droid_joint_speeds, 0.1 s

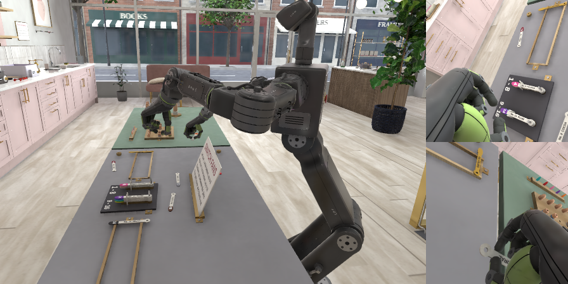R joints 74 43 -96 88 48 -45 52, 582 -196 63, 0 0 -100, 98 19 0, 1, tips 17 34 106, 19 57 108, 6 43 67, -10 41 60, -21 40 54. L joints 78 89 -69 119 81 -63 22, 429 371 266, 1 0 -100, -98 20 -1, 8, tips 17 -30 107, 18 -64 108, 7 -43 74, -10 -40 66, -22 -39 60. Torso joints 461. Base. Camera -92 1165 561, 36 -88 -32, -92 -38 2

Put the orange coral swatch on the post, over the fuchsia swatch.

[0.21, 0.10, -0.21, -0.34, 1.63, 0.55, -2.16, 0.99, 0.000, 0.000, 0.000, 0.000, 0.000, 0.000, 0.000, 0.000, 0.000, 0.000, 0.000, 0.000, 0.000, 0.000, 0.000, 0.00, 0.00, 0.00, 0.00, 0.00, 0.00, 0.00, 0.91, 0.000, 0.000, 0.000, 0.000, 0.000, 0.000, 0.000, 0.000, 0.000, 0.000, 0.000, 0.000, 0.000, 0.000, 0.000, 0.000, 0.000, 0.000, 0.00]
